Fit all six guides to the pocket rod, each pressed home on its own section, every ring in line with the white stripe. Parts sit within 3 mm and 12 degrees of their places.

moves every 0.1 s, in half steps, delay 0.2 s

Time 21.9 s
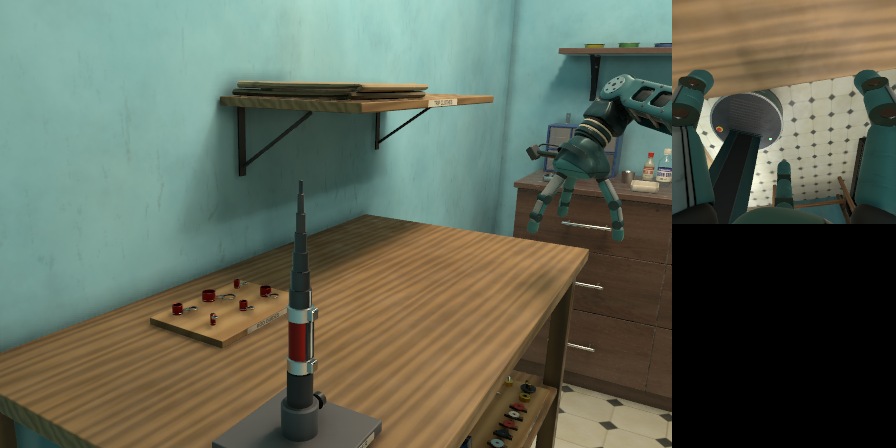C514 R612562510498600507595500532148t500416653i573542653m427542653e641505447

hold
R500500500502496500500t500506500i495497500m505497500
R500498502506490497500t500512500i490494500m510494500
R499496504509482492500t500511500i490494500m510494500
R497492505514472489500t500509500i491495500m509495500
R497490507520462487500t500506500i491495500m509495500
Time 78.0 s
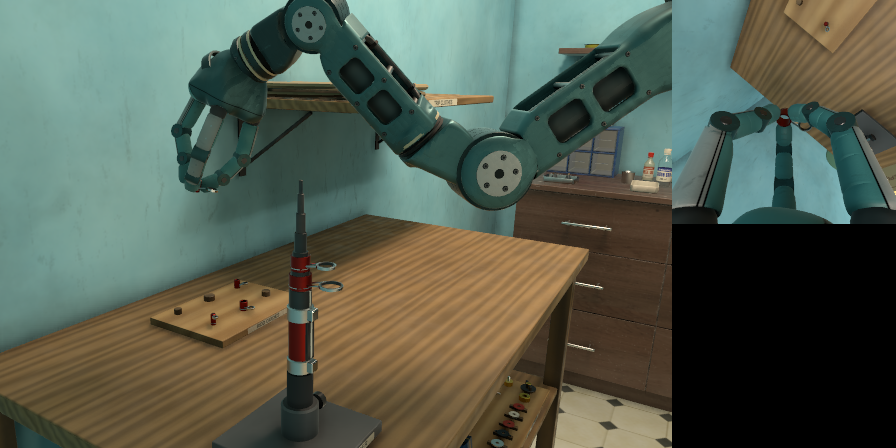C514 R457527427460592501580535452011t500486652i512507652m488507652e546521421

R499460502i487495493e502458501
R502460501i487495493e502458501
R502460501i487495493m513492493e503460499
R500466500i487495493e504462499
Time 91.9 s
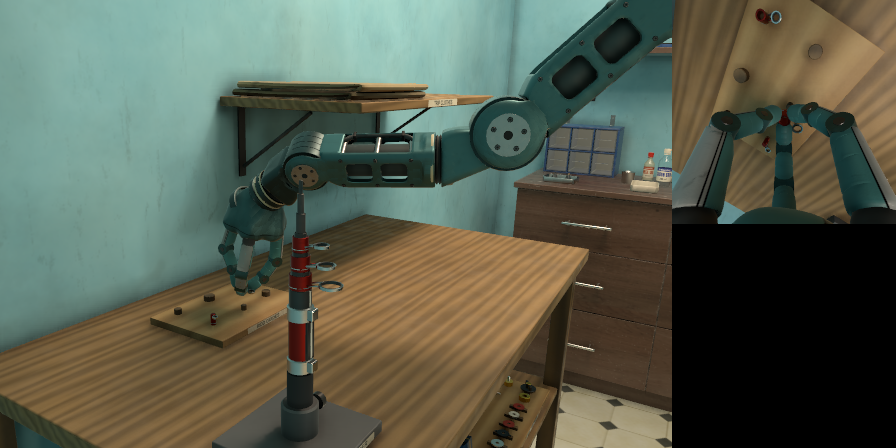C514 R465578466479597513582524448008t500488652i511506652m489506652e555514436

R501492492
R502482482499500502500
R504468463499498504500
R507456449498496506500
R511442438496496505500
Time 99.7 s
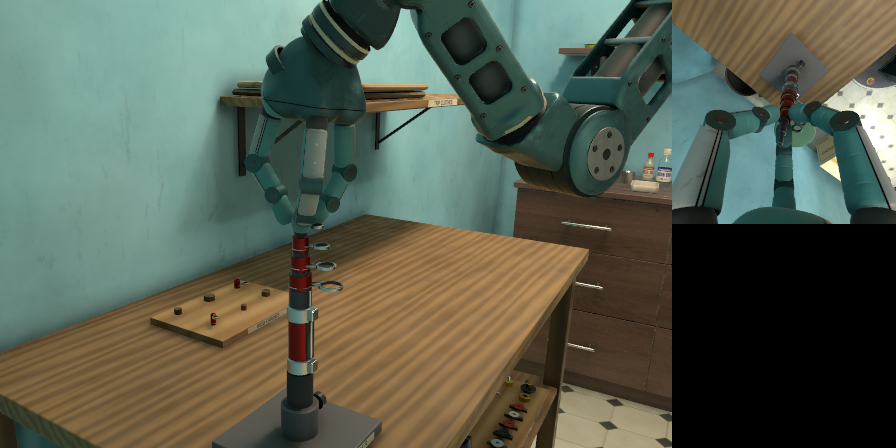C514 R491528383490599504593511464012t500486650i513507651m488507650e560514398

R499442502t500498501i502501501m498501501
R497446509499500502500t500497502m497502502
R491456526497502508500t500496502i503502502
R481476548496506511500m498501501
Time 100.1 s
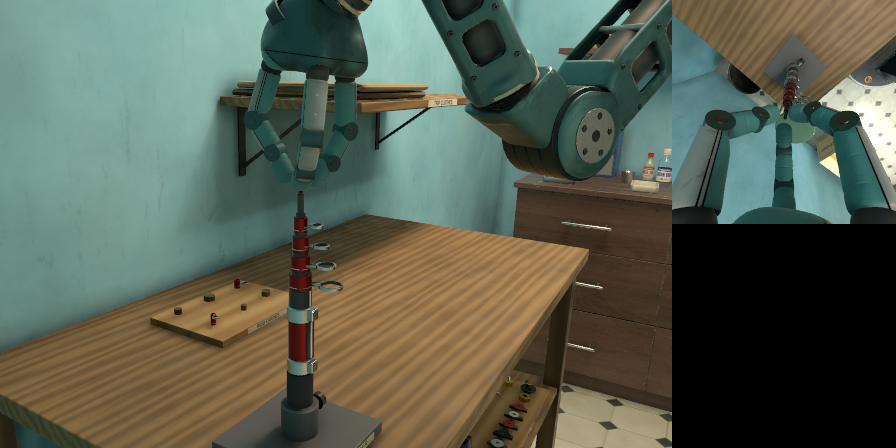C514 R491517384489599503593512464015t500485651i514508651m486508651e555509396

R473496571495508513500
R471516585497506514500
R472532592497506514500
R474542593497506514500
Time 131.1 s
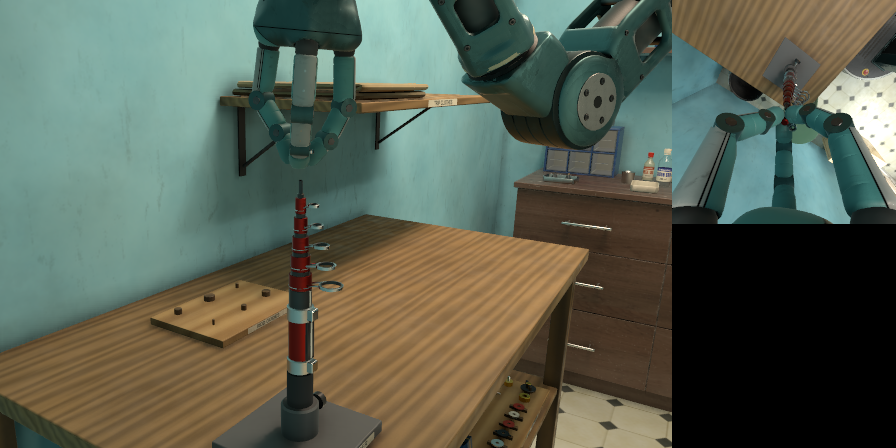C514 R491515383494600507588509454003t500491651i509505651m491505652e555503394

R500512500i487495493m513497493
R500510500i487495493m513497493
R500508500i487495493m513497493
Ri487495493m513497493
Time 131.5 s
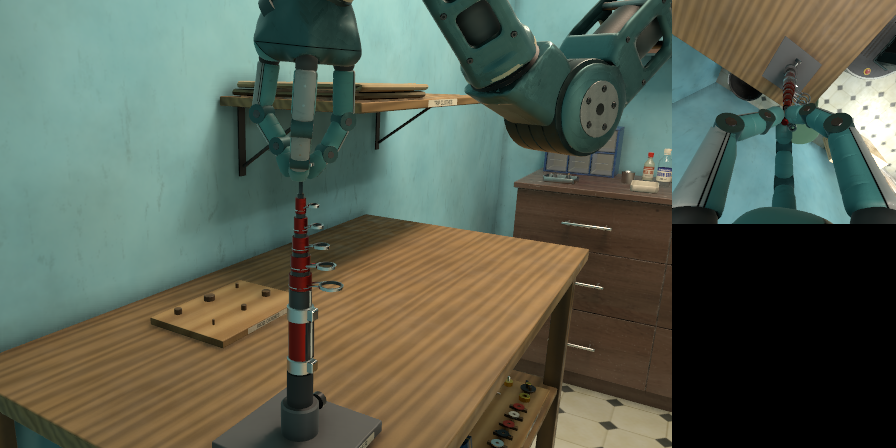C514 R491518383493600506588509454003t500491651i509505651m491505651e556504395

Ri487495493m513497493
Ri487495493m513497493
Ri487495493m513497493
R500502500i487495493m513497493
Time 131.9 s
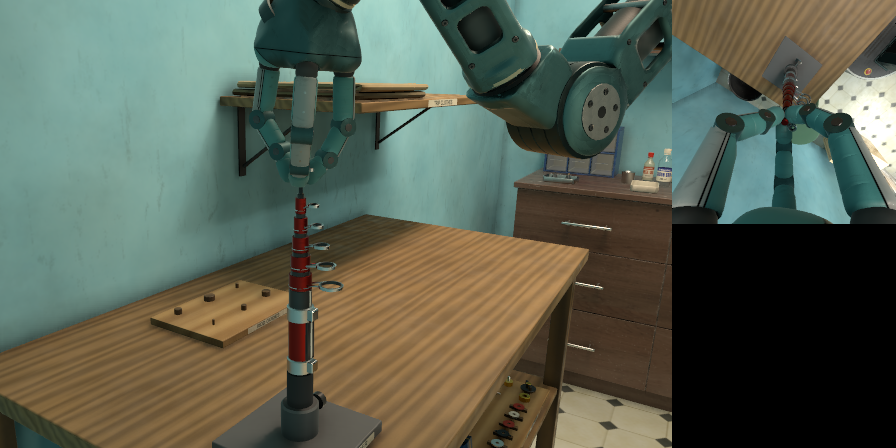C514 R491519383493600506588509454003t500491651i509505651m492505651e556505395

R500506500t500504498i490496495m510498495
Rt500501499i497499498m503499498
R500504500t500499500i501500500m499500500
Rt500499500
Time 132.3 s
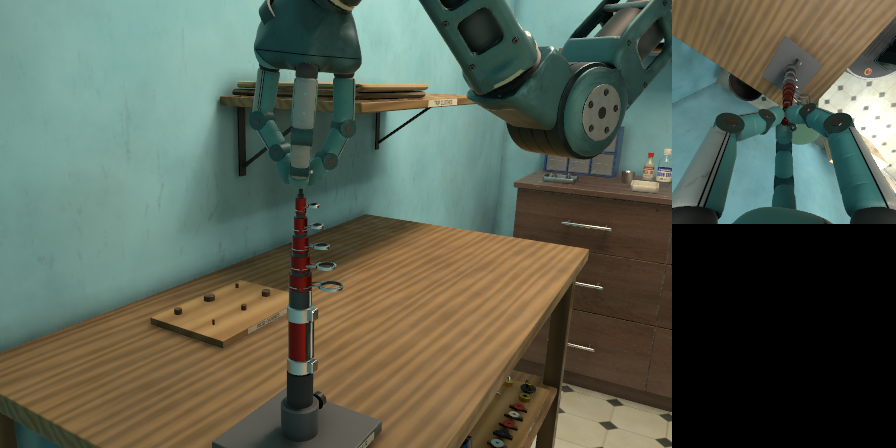C514 R491520383493600506588509454003t500491652i509505652m491505651e557505395

Rt500498500i501501500m499501500
Rt500498500i502501500m498501500
Rt500495500i504502500m496502500
R500496500t500495500i504502500m496502500
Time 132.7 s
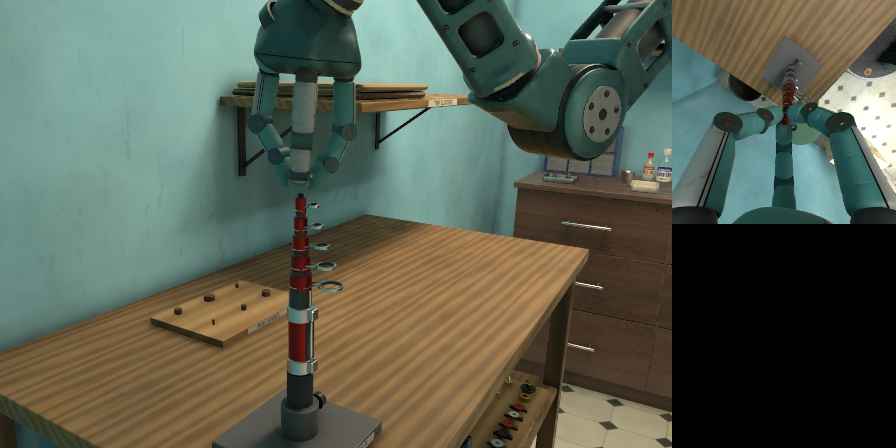C514 R491520383493600506588509454008t500489652i511506652m489506652e557505395

R500490500498500499500t500496500
R501486503497500497500t500497501m498501501
R501484503494500492500
R502482501493500491500
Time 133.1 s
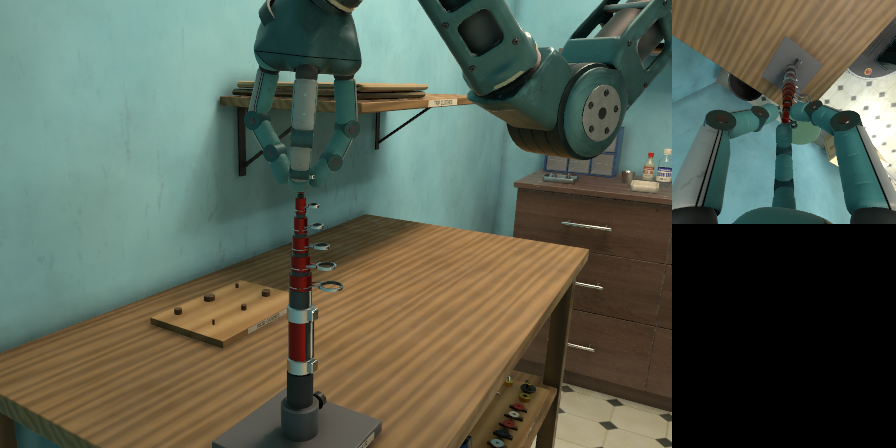C514 R491519383493600505588508454017t500484652i515509652m486508652e556504395

R500484500493500491500
hold
hold
R500498500
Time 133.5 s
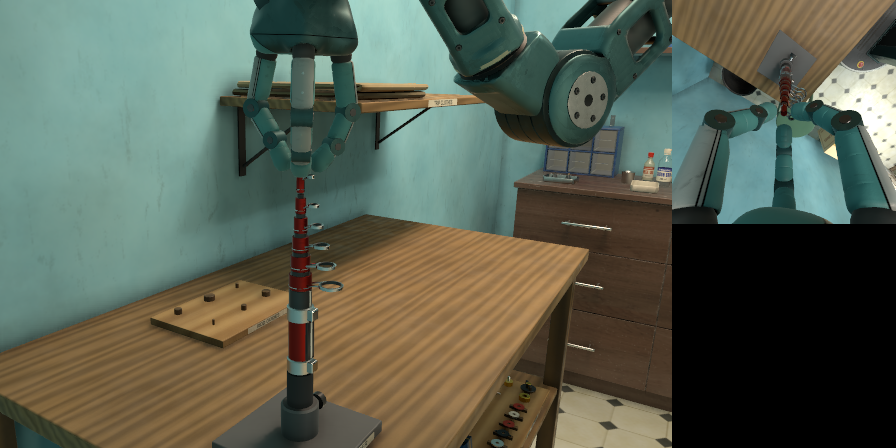C514 R492516383499600501588501453019t500482653i515509652m485509653e553501396

hold
hold
hold
R500500500500506500500t500505500i497498501m505497500
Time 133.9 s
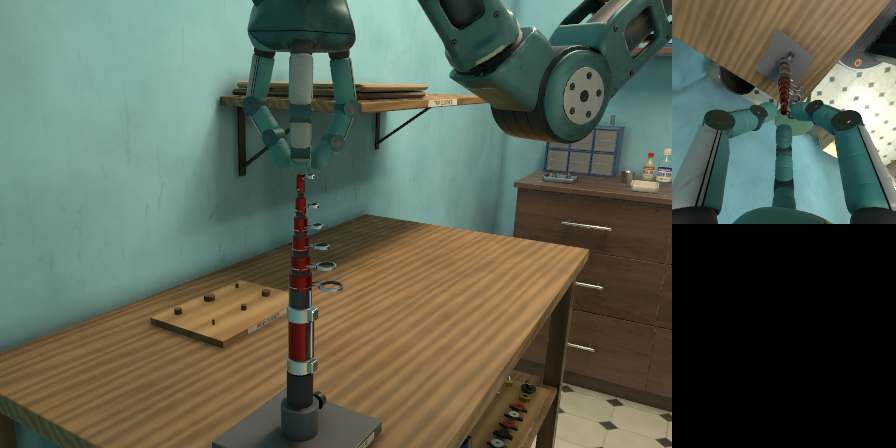C514 R492515383499600501588501453019t500482653i515509652m485509653e552501396

R500500500500512500500
R500500500500514500500t500506500i496498500m505497500
R500502500500512500500t500505500i495497500m505497500
R502504501500508500500t500505500i495497500m505497500
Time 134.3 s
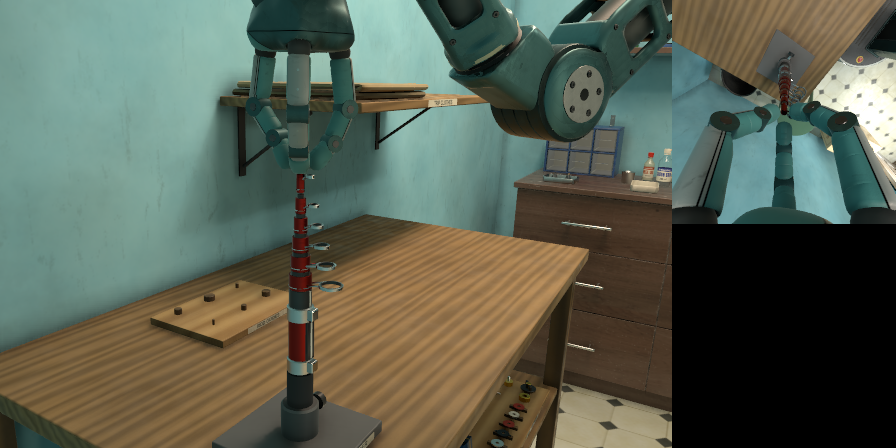C514 R491515383499600501585501447010t500487653i512507653m489506653e552500395

R502504501t500505500i495497500m505497500
R500506500t500505500i495497500m504498500
R500512500t500503499i496498498m504497498
R500520500t500506497i493496496m508496496
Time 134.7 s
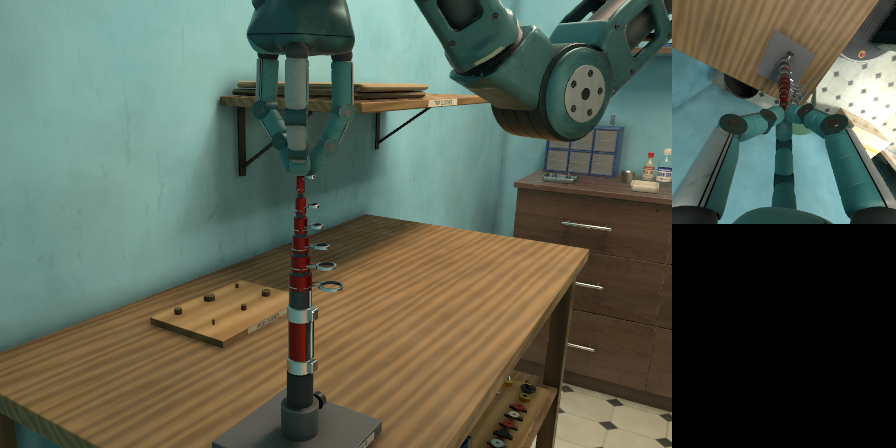C514 R492516383499600501583501444000t500492654i508505654m493504654e552501395

R500524500t500506497i492495495m509495495
R502532501t500506497i491495496m509495495
R500538500t500506497
R500538500m509495495
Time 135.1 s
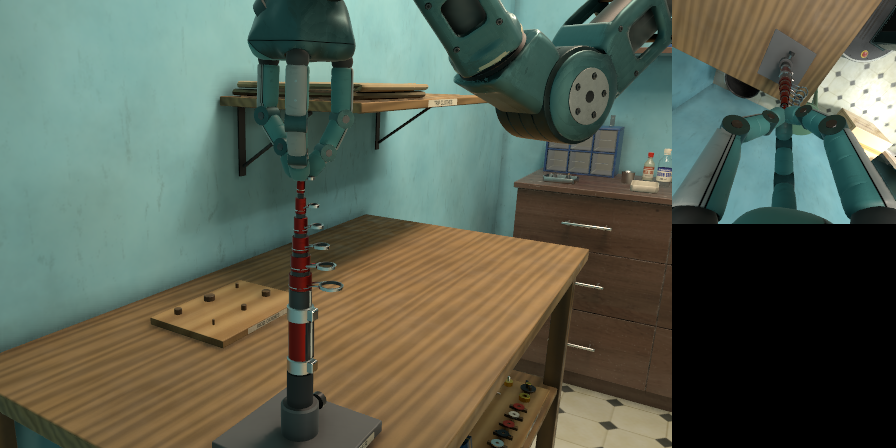C514 R492518383498600500583502444000t500494652i506504652m494503653e553502396

hold
hold
R500524500
R500514500t500504498i494496497m507496497
R500506500t500502499i498499499m503499499
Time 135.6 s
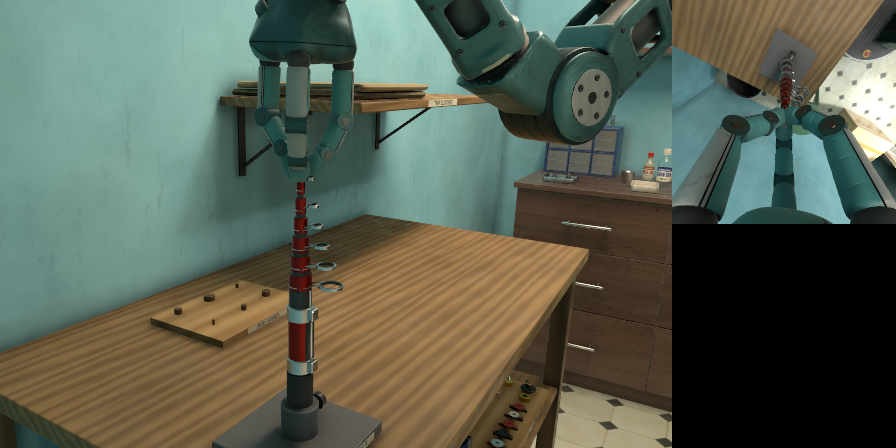C514 R491518383497600500583502444000t500495652i506504652m494503653e553502396

R500498500t500500499i501500500m499500500
R502496501t500499500i501501500
R502494501t500498500i502501500m498501500
R500488500t500496500i503502500m497502500
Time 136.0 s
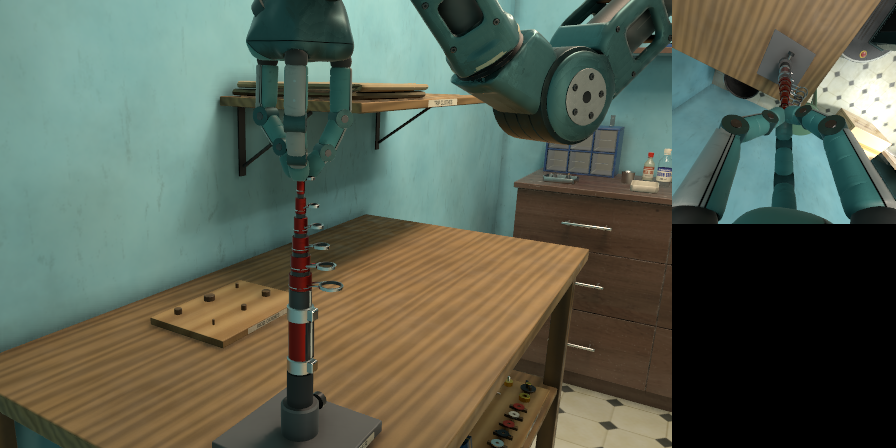C514 R491517383499600501583501445000t500493652i507504653m493504653e553501395

R500480500t500491500i507504499m492505499
R501474496498498506500t500486500i511507499m488507499
R503470492498494512500t500484500i514508500m485508500
R509478486497492516500
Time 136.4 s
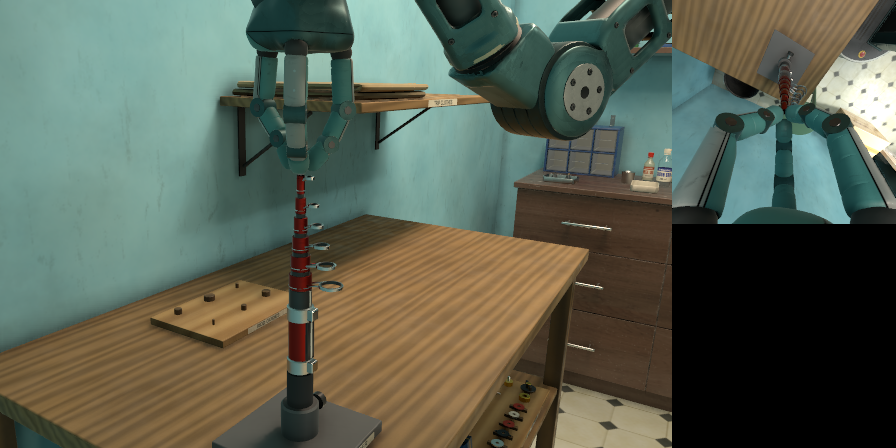C514 R492514383499600500583501445011t500486652i512507652m488507652e552500395

R522488480496490518500t500494500
R542492470493490521500
R559492463488488523500
R567496464486488523500
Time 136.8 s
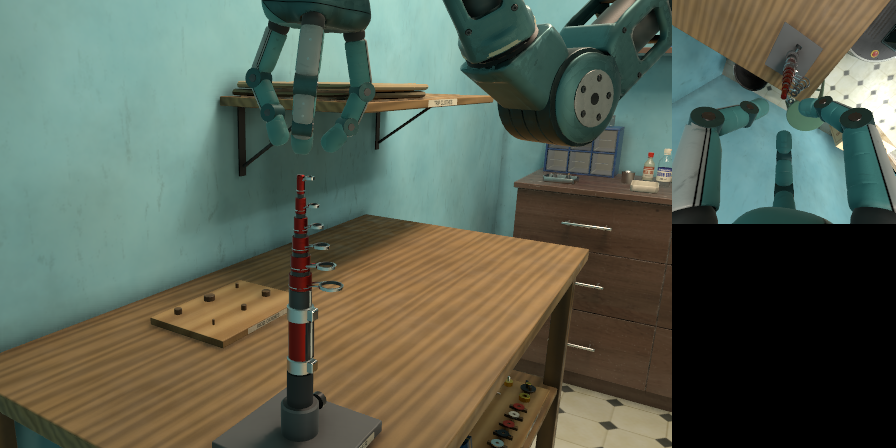C514 R494510379487599497586510450039t500472652i524514653m476514653e557505393

R566500468486490521500
R550502477490492516500
R531502485495494509500
R513502492
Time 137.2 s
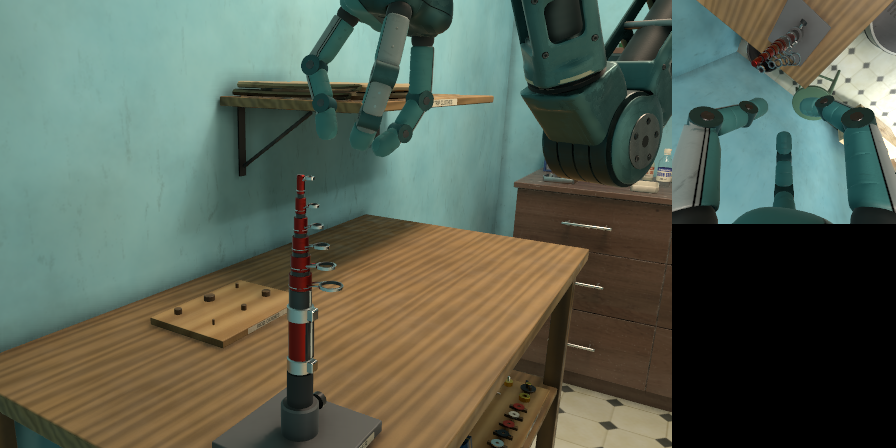C514 R508509372471595486587520455040t500472652i524514653m475514653e570514393

hold
hold
hold
hold
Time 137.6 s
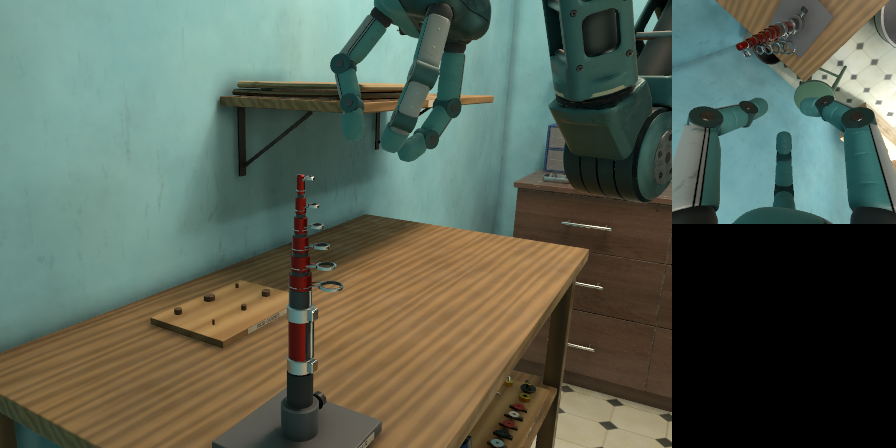C514 R510509370469594484587522456040t500472652i524514653m475514653e571515393

hold
hold
hold
hold
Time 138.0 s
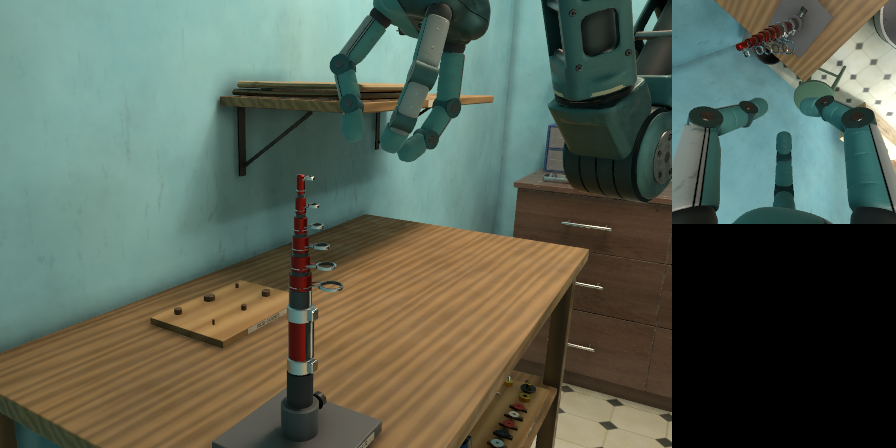C514 R510509370469594484587521456040t500472652i524514653m475514653e571515393

hold
R502500501
hold
hold
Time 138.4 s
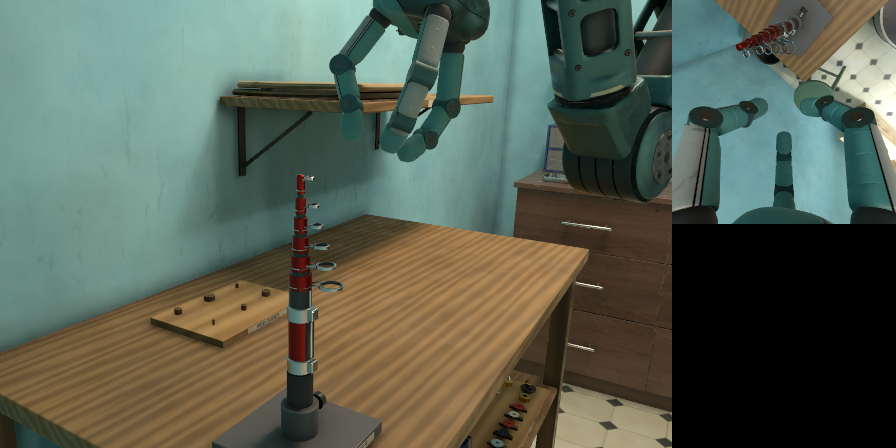C514 R510509370469594484587521456040t500472652i524514653m475514653e571515393

done
